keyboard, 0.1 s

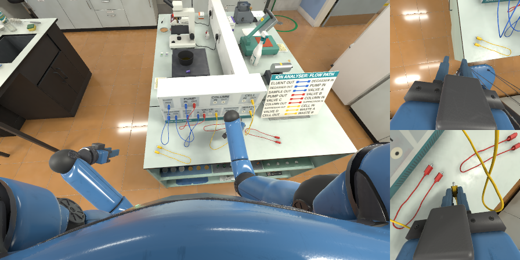R 271 792 463, 41 89 21, 79 -23 -57, 14. L -386 644 256, 11 87 49, 97 0 -22, 30. Base. Camera 1669, 0 87 50, 100 0 0

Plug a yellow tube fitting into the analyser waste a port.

R> d9 r3 w13 k1 q7 l3 x14
